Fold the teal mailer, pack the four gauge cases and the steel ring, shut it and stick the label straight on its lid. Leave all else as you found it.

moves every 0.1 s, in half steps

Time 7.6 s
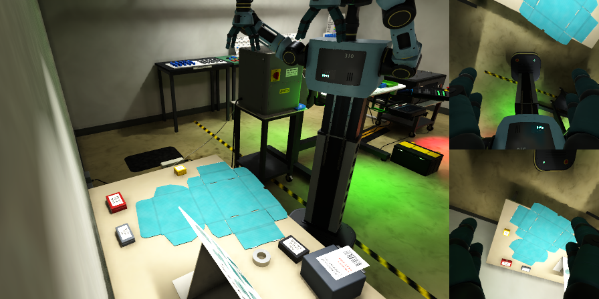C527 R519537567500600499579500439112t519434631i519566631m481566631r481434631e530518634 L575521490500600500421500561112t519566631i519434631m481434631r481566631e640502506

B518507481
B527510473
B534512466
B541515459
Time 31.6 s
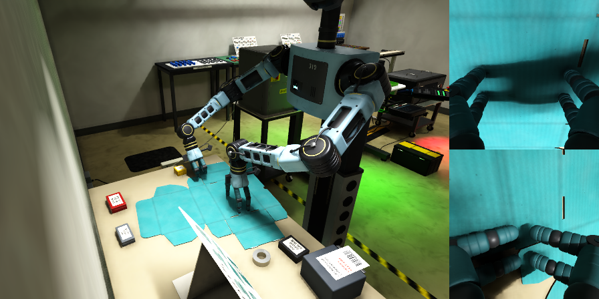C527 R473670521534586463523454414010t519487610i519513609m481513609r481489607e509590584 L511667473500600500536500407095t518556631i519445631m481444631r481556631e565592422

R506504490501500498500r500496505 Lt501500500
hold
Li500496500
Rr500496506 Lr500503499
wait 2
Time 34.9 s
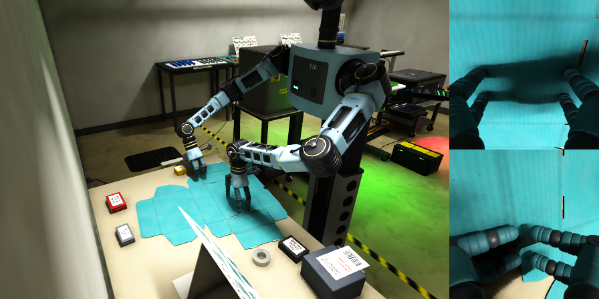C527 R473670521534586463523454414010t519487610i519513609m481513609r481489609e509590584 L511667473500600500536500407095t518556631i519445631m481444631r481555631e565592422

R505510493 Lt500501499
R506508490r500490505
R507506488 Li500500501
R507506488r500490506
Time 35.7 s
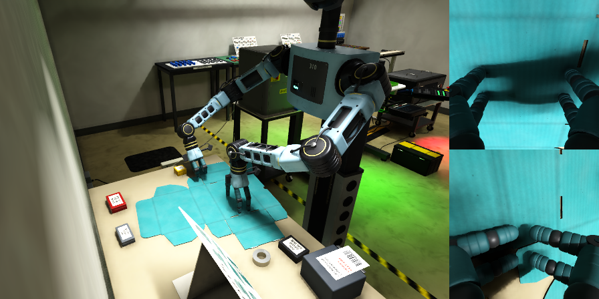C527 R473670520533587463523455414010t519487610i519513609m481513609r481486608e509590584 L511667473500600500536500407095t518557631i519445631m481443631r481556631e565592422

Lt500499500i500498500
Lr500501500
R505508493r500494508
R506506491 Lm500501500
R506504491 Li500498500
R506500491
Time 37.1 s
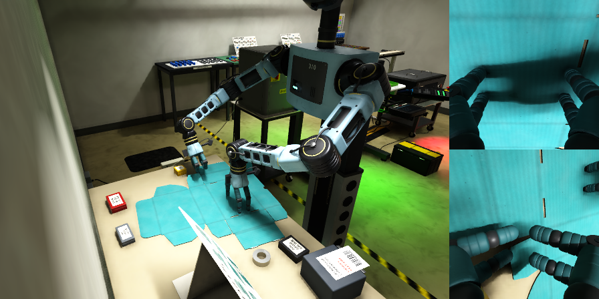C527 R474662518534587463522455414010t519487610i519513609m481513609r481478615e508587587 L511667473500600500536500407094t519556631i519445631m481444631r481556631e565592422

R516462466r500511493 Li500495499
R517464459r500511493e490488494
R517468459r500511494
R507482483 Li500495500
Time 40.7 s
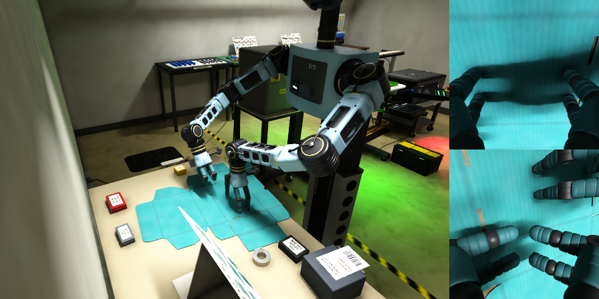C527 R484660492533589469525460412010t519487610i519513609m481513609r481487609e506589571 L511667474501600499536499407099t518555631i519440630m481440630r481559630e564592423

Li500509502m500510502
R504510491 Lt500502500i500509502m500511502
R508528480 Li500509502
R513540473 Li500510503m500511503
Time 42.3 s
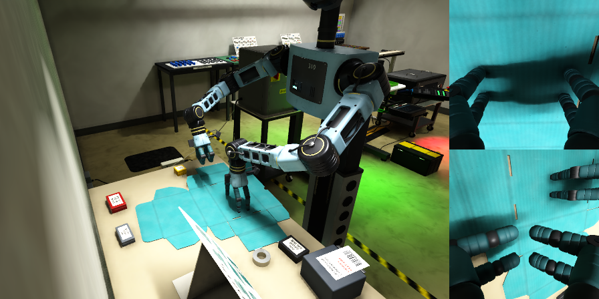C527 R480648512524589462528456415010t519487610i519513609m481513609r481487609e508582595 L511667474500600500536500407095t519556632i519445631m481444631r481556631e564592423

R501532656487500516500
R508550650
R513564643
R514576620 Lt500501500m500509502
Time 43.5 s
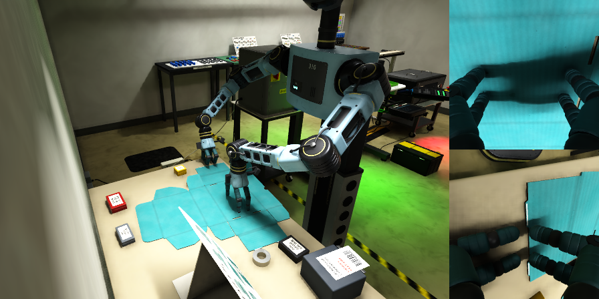C527 R482671547517588456532453418009t519488608i519513609m481513609r481488608e520580613 L511667474499600500536501407096t519557630i519444631m481445631r481555631e565592422

R508506486 Lm500508501
R509506482t500498502r500498502
R508506481 Lm500507502
Rr500498503
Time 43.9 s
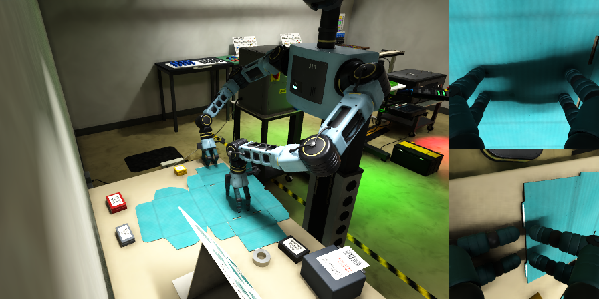C527 R483671546516589457532454417009t519488608i519513609m481513609r481488608e520581613 L511667474499600500536500407096t519557631i519444631m481445631r481555631e565592422

Rr500497503 Lt500498501i500506502r500500501
Rt500497503 Lm500506502
Rr500497503 Lr500501501
R505506493 Lm500506501
Rr500497504 Lr500502500
Rt500497504
R504494491t500488503i500507500m500507500r500488503 L505520493i500505501m500505501
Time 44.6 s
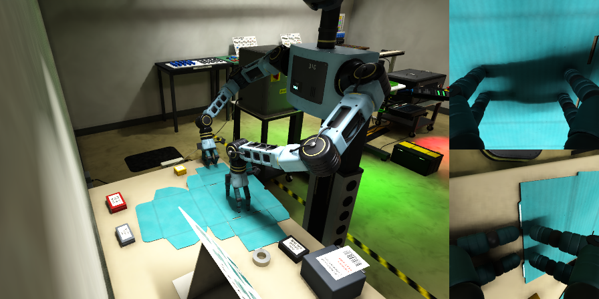C527 R483671545516589457532454417010t519487608i519513609m481513609r481488609e520581612 L511667474499600500536500407095t519556631i519445632m481445632r481555632e565592422

R502470486499500497500t500487503r500487503 L503522497
R495456470500500494500t500487503r500486503 L503524497r500503500
R481454447502498490500t500491501r500492501 L503524497t499499500m500504501
R472462421505498487500t500502499r500501499
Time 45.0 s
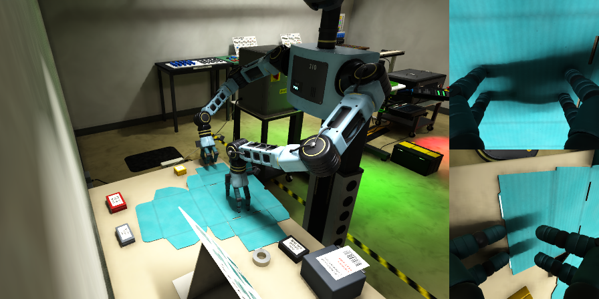C527 R482665540519588457531453417031t519473611i519520609m481520609r481474611e519580612 L511667474499600500536500407095t518557631i519446631m481446632r481556631e564592423

R465472406507496483500t500506498r500505498
R464478399508496481500 Lt500497500i500503500m500502500r500502499
R462478396508496481500 Lm500501500
R466486404507498483500 Li500502500
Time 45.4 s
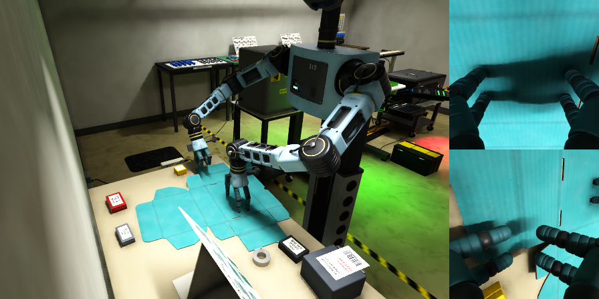C527 R477662527528587460528453416025t519479609i519520609m481520609r481479610e511585598 L511667474499600500536501407095t518557631i519446631m481447631r481556631e564592423

R469500418507498488500 Li500502501m500500501
R476518443506498491500 Li500501501
R484534470 Lm500499501
R492536488
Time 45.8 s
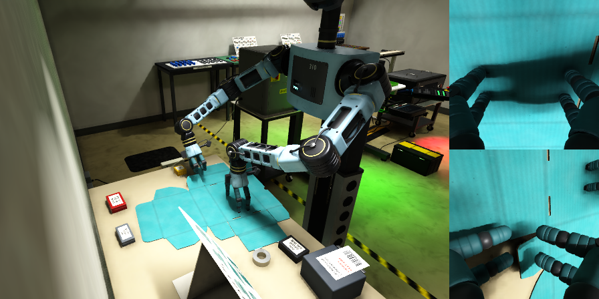C527 R472664517534587463526454415024t519480609i519520609m481520609r481479609e507587584 L511667474499600501536501407095t518556630i519445631m481446631r481556631e564592423

R498528495 Li500501501m500499500r500502500
R504518491 Lt501497501m500498500
R508512481
R511510474 Li500500501r500502501
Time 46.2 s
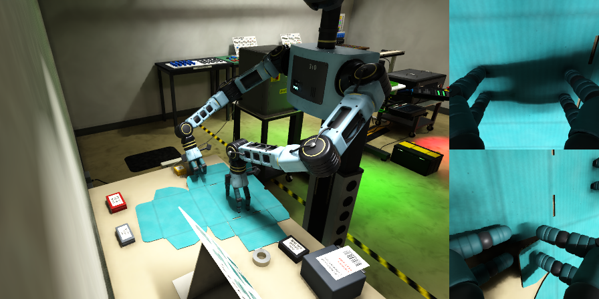C527 R473667515534587464527454415024t519480609i519520609m481520609r481479609e507589581 L511667474500600501535501407095t518556631i519445631m481446631r481556631e564592423

R511506472 Lm500497500
R511496474 Lt501497502
R509482478
R509468478e493484508 Lt500498501m500498500
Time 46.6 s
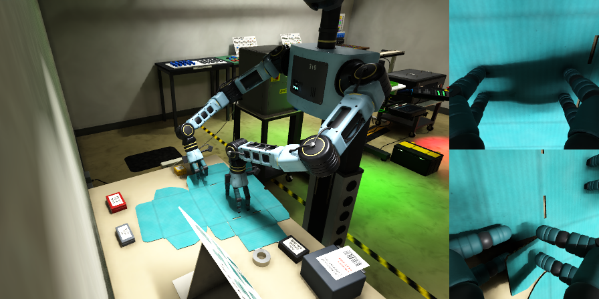C527 R475666511534587464527454415024t519480609i519520609m481520609r481479609e507589579 L511667474500600500535500406094t519556632i519445631m481444631r481556632e564592423

R510456476 Lm500498500
R514450467 Li500499500
R517446457
R522452446r500501499 Lr500502499
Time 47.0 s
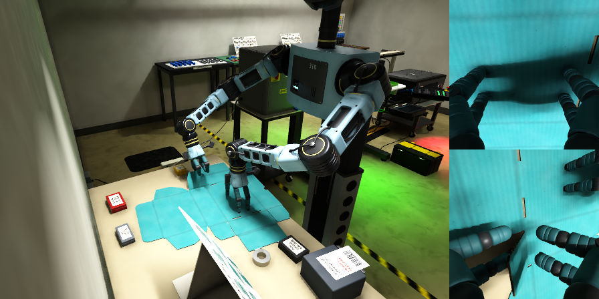C527 R477659506533587464527454415024t519480609i519520609m481520609r481479610e506587581 L511667474500600500535500407094t519556632i519445631m481444631r481556632e564592423

R528460436
R531474429503500499500r500502499 Lm500498499
R533492425506500500500 Li500499500
R532510427507498503500r500502499 Lt500499500i500499500
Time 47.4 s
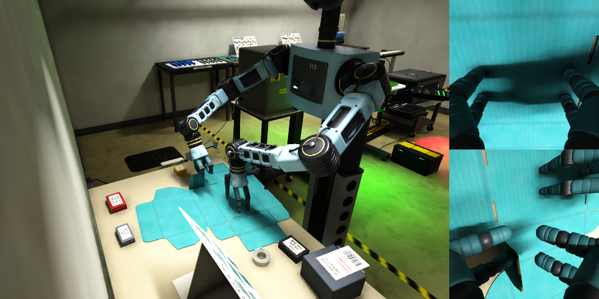C527 R481655497534587465527455415024t519480609i519520609m481520609r481479609e505586576 L511667474501600500536500407095t519555631i519444631m481443631r481557631e564592423

R531524430509498504500r500502499 Lm500499500
R527538438509498506500r500502499
R524548447 Li500498500r500499500
R519550458
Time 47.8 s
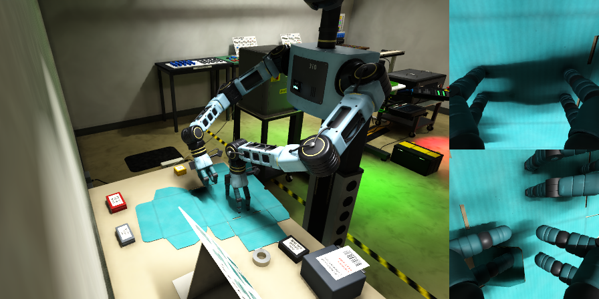C527 R485661486532590469528460413024t519480609i519520609m481520609r481481608e505588566 L511667474501600500536500407095t519555631i519444631m481443631r481557631e564592423

R513548469
R508538480 Lt500500501
R505524489500500500500 Lm500500501
R500494504e493494506
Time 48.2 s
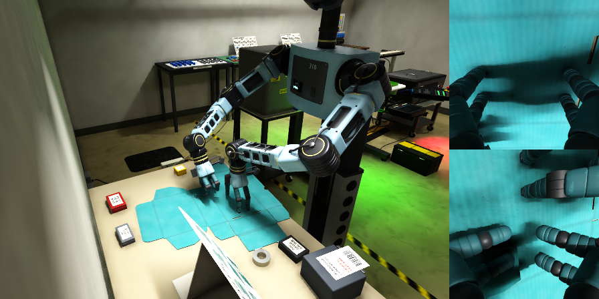C527 R487666483532590470529460413024t519480609i519520609m481520609r481481608e507590560 L511667474501600500536500407095t519555631i519444631m481443631r481557631e564592423

R495456522501500498500e481480536
R487422542r500499501 Lt500501500m500501500
R479400563 Lr500499501
R478406586497500503500
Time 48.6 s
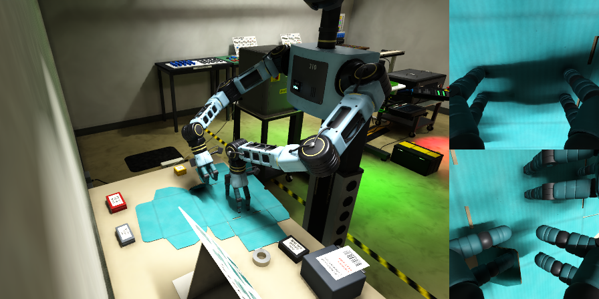C527 R485655490532590470528460413024t519480609i519520609m481520609r481481609e504587568 L511667474500600500536500407095t519556631i519444631m481443631r481557631e564592423

R485430611489500511500
R498462631482500517500
R506488645478500521500
R507508652481500520500e556464659 Lr500498501
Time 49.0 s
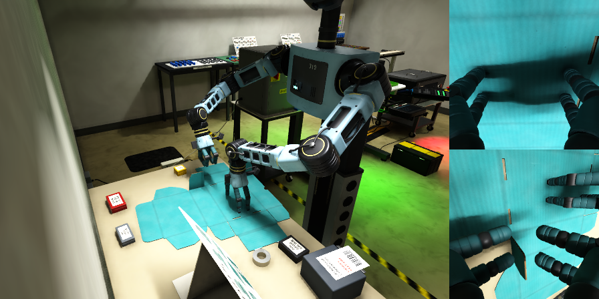C527 R484649509523589461532456416024t519480609i519520609m481520609r481481609e507582592 L511667474500600500536500407095t519556631i519444631m481444631r481557631e564592423

R501518652485500516500 Lm500501501
R493526649
R486530645 Lr500497501
R484540630
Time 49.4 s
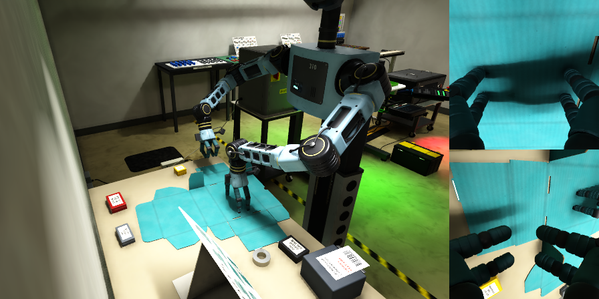C527 R483653533518588457534453419024t519480609i519520609m481520609r481481609e516576611 L511667474500600500536500407095t519556631i519444631m481444631r481557631e564592423

R484556604
R487556568 Lt500501500r500496500
R491542537
hold
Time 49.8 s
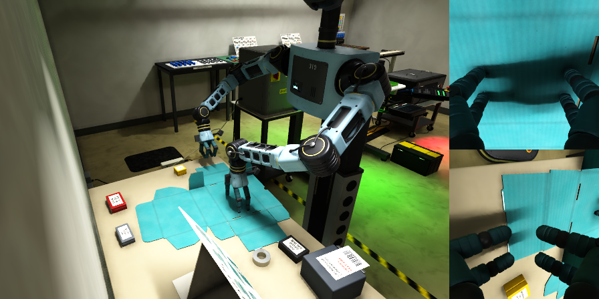C527 R481660543519588456534453419024t519480609i519520609m481520609r481481609e519576614 L511667474500600500536500407095t519556631i519444631m481444631r481557631e564592423

Li500497501
Lr500497501
hold
Li500497500
R501506498t500505500i500495500m500495500r500505500 Lm500501500
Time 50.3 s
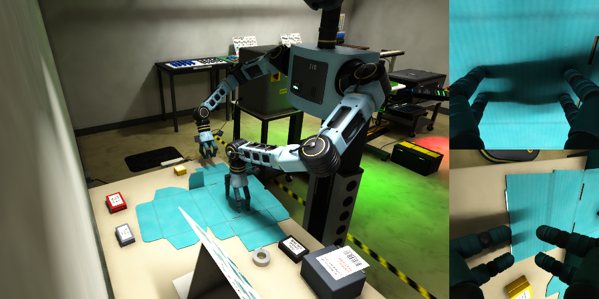C527 R481661544519588457534453419024t519480609i519520609m481520609r481481609e519576614 L511667474500600501536501407095t519556631i519444632m481444631r481556631e564592423

R501516498
R501528498t500505500i500495500m500495500r500505500 Li500497499
R501536498t500502499i500497499m500497499r500503499 Lm500501500
R502540496t500507495i500490493m500490493r500510493
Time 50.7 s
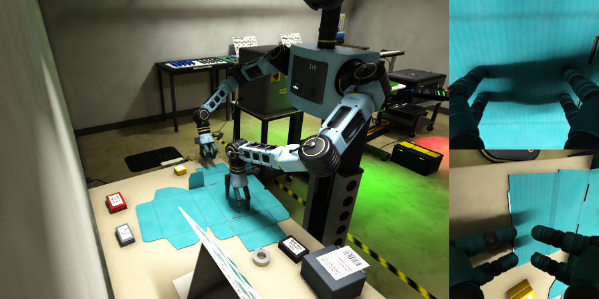C527 R481664544519588457534453419014t519485609i519515609m481515609r481486609e519578613 L511667474500600500536500407095t519556631i519444631m481444631r481556631e564592423

R502542496t500503498i500495497m500495497r500505497
R500540494t500506496i500491494m500491494r500509494
R500532494t500498503i500503504m500504504r500496504
R502520494
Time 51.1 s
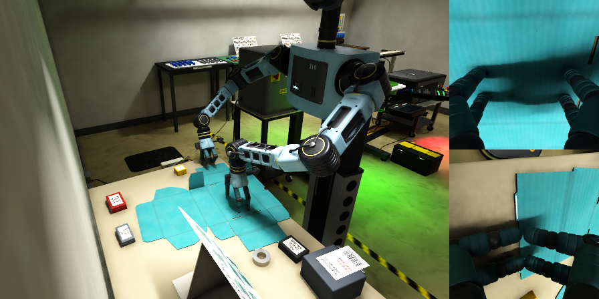C527 R481670544519588457534453419001t519490606i519507605m481508605r481493605e519581611 L511667474500600500536500407096t519556631i519444631m481444631r481556631e564592423

R502510494m500505504 Li500496500r500497502
R503504493i500503502
R505504489
R505504487r500498501
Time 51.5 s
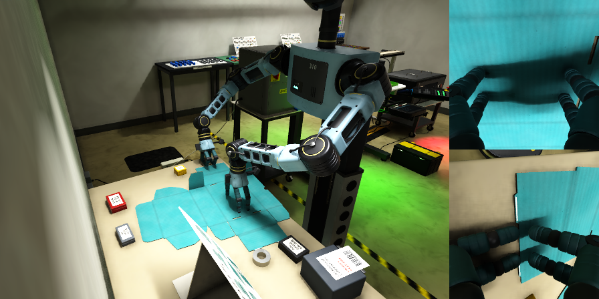C527 R482671543518588457534453419009t519488608i519512609m481512609r481488608e519582610 L511667474500600500536500407096t519557631i519444631m481444631r481556631e564592423

R506504485t500498501 Li500496499
Rr500498502 Lr500498501
Rt500498502r500498502
Rr500498502
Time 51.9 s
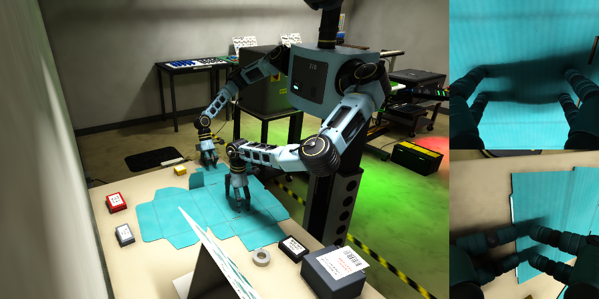C527 R482671542518589457534454418010t519487608i519513609m481513609r481487608e518582610 L511667474500600500536500407096t519557631i519444631m481444631r481556631e564592423

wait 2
R504496491t500499502r500498502
R504488491 Lt500499501i500496500
R505482489r500499502
R505474489
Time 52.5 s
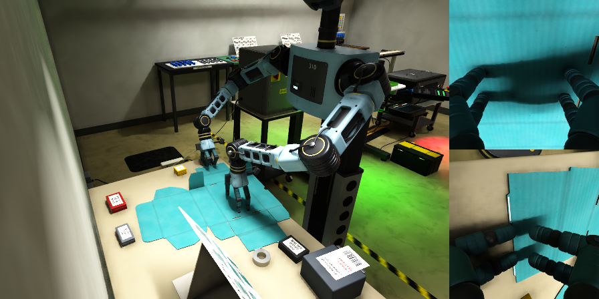C527 R482670542519588457534453418013t519484611i519513609m481513609r481484611e518581610 L511667474500600500536500407096t519557631i519444631m481444631r481556631e564592423

R506468485t500502500e496480509 Lt500499500
R508464481t500503499r500503500
R509462478t500504498r500503499 Lr500498500
R511462474t500505497r500504498 Lt500498500m500500501
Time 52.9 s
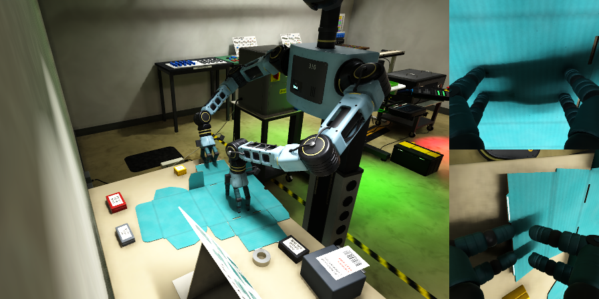C527 R483665541518589457534454418013t519483611i519513609m481513609r481484611e518578612 L511667474500600500536500407096t519557631i519444631m481444631r481556631e564592423

R512464470t500506497r500505498
R514468467r500505498 Li500495500
R514474467t500505498
R513482469t500504499
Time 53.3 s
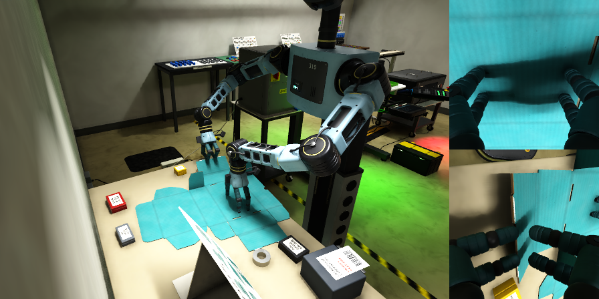C527 R484659538518589457534454418009t519488608i519513609m481513609r481488608e518576613 L511667474500600500536501407097t519556631i519444632m481444631r481556631e565592423

R510488476 Li500496499r500498501
R503496486t500501501
R494504509498500499500r500499503 Lm500501500
R485512533494500498500t500499502r500498503
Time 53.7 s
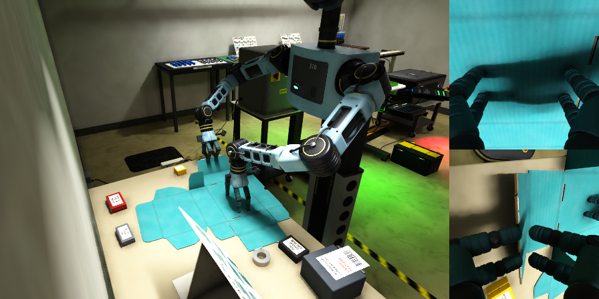C527 R485657536519588457535453419007t519490607i519513609m481513609r481490607e518576613 L511667474499600500536500407098t519556631i519442631m481444631r481556631e564592423

R479524546493500497500t500498502r500497503
R479532547491500496500t500498501r500498501 Li500499500
R484534534491500496500t500498501r500498500 Lt500498501i500500499
R489532521491500496500t500498500r500499499 Li500501500
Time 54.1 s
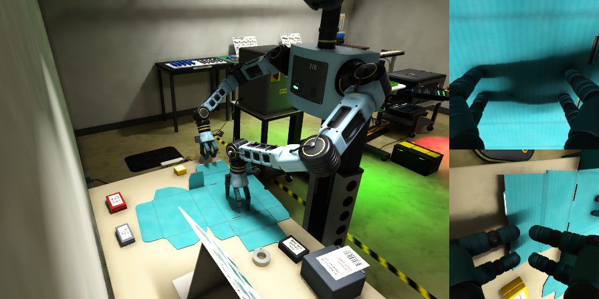C527 R482661543520586453534449421009t519488609i519513609m481513609r481487610e519577614 L511667474500600500536500407099t519556631i519441631m481444631r481556631e564592423

R494522509493502497500t500499500 L503522497
R497512503 Li500501500
hold
Li500502500
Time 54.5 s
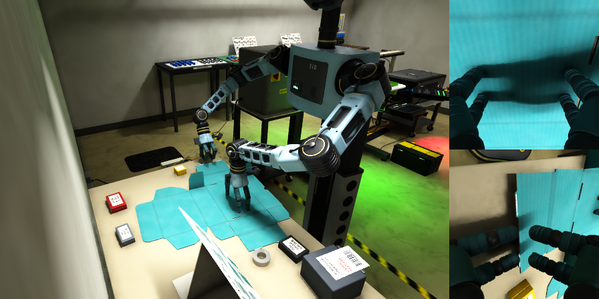C527 R481664544521584450532446423010t519487609i519513609m481513609r481487609e519578613 L511667474500600500536500407098t519557631i519442630m481444631r481556631e564592423

Lt500497501m500501501
Li500502501r500498501
R502502496t500494500i500506500m500506501r500494500 Li500502501
R505512489496498498500t500486503i500515503m500515503r500485503
R508520481493498497500 Li500503501
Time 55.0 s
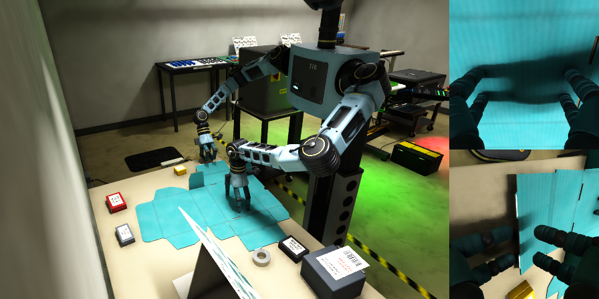C527 R482665544522583449532445423027t519478611i519521611m481521611r481479611e520579613 L511667474500600500536500407098t519557631i519443631m481444631r481556631e564592423

R508522480t500491502r500491502
R506518479 Lt500496501
R510512476496500498500 Lm500501501
R511506472r500499500 Li500504501
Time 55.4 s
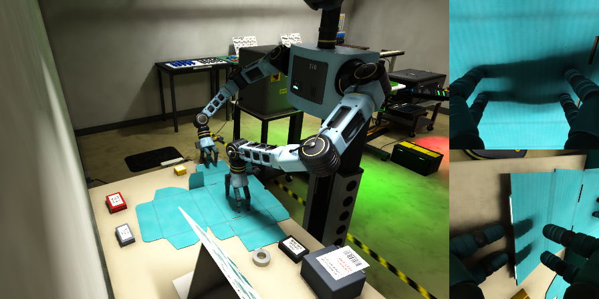C527 R483667541523582447532442425039t519472612i519527612m481527612r481473612e519581611 L511667474500600500536500407098t519557631i519443631m481444631r481556631e564592423

R515502463
R517498457498502499500
R519498454
R518494456 Lt500495501
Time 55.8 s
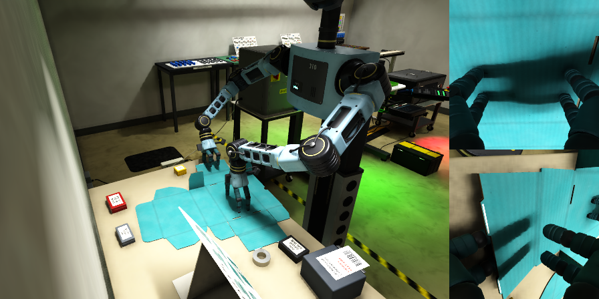C527 R486667534523581446532441425039t519472612i519527612m481527612r481473612e519583610 L511667474499600500536500407098t519557631i519443631m481444631r481556631e564592423

R513484462
R509472471 Li500505502
R507454477e492476510
R507436477
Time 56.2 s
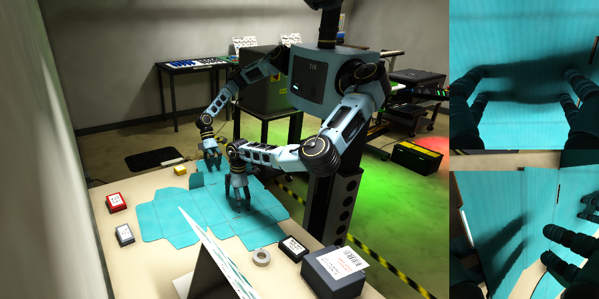C527 R487662530522581446531441425039t519472612i519527612m481527612r481472612e518582610 L511667474500600500536500407098t519557631i519443631m481444631r481556631e564592423

R513422469 Li500506501m500501501
R517416457
R523416443t500501499
R528422431 Lt500495501i500506501
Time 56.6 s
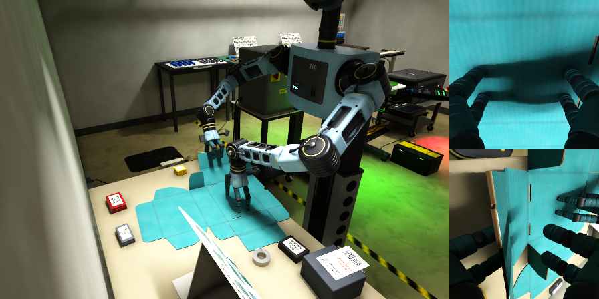C527 R489651525522581446531442425039t519472612i519527612m481527612r481472612e517577612 L511667474499600500536500407097t519557631i519443631m481444631r481556631e564592423

R532430420
R535442415 Li500506501
R535458415 Lt500494501
R533470418 Li500506501
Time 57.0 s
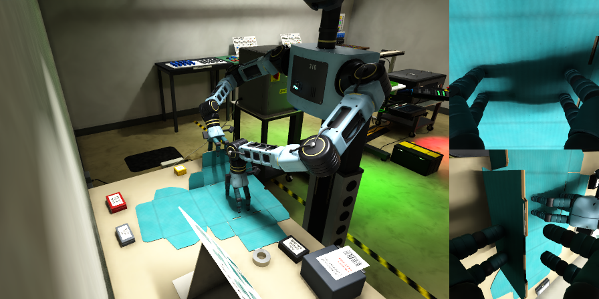C527 R494642513522581446531442425039t519473612i519527612m481527612r481472612e514577608 L511667474499600500536500407097t519557631i519443631m481444631r481556631e564592423

R527484433
R520490452500498500500 Li500507501
R504492491507500503500
R490486524517500507500
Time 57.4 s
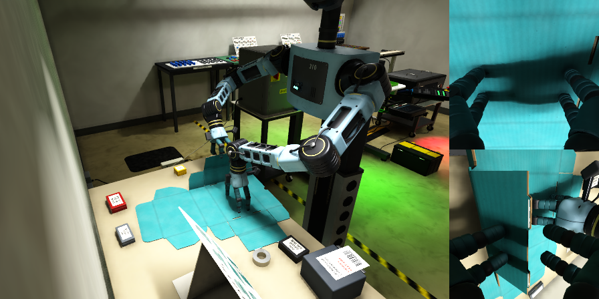C527 R498639505522582448532443424039t519473611i519527612m481527612r481473612e512579604 L511667474499600500536500407096t519556631i519444631m481444631r481556631e564592423

R481470542524500510500 Li500506502
R482450540530500512500e485460505 Lm500501501
R484434528533500514500
R491428518533500514500 L504520495
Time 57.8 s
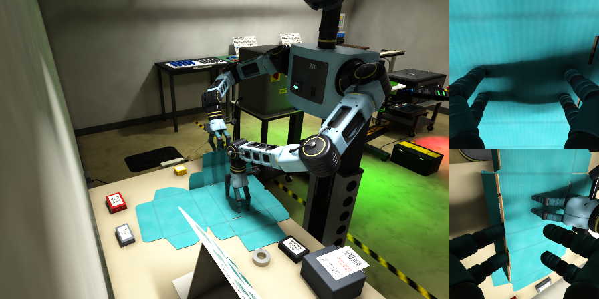C527 R495632512516590461535457417039t519473611i519527612m481527612r481473612e510574605 L511667474499600500536500407095t519556631i519444631m481444631r481556631e564592423

R494444510524500510500 L510504487501496498500r500498500
L516486476501494498500
L516460476
L511440483500494500500t501499501m500502500r500501500
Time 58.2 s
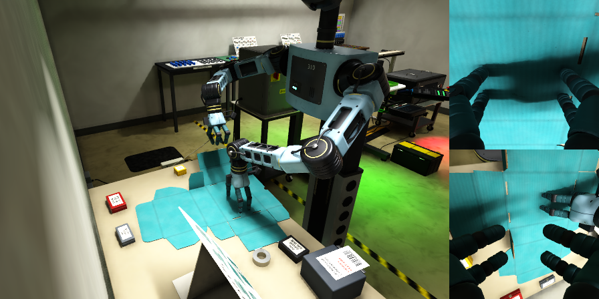C527 R494627513513594468536465413039t519473611i519527612m481527612r481473612e508571604 L512664471500600500538500408086t518551632i519449633m481444632r481554631e566591420

L507446492t500504500i500498500
L505466498t500505499i500496499m500500499r500502500
Li500495498
hold
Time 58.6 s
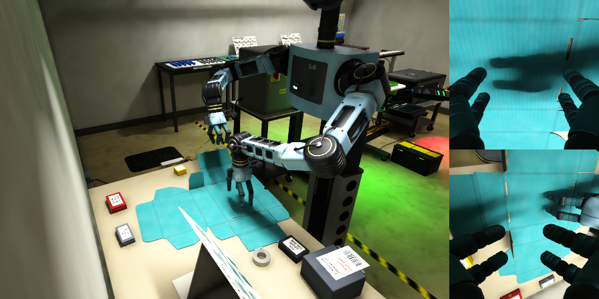C527 R494626513513594468536466413039t519473611i519527612m481527612r481473612e508571604 L513659470500600500539500408094t519556631i519445631m481445631r481556631e566589418

Li500498499m500499500
hold
hold
hold
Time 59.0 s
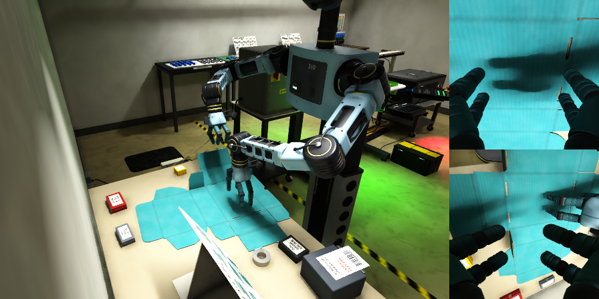C527 R494626513513594468536466413039t519473611i519527612m481527612r481473612e508571604 L513659470500600500539500408095t519556631i519444631m481444631r481556631e566589418

R504500500 L504500500
R506500500 L504500500
hold
L504500500
hold
